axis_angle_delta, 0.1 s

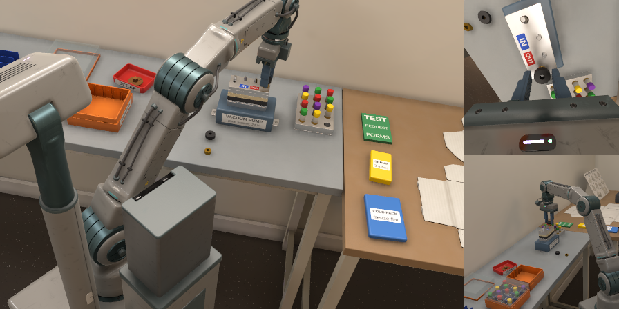R 81 -554 150, 0 1 -100, 37 -93 -1, 34. Base. Camera -530 354 931, 43 -56 -70, -73 -67 9

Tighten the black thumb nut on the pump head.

position: 0.0 0.0 0.0; rotation: 0.00 0.00 1.00 30.5
base: 0.0 0.0 0.0
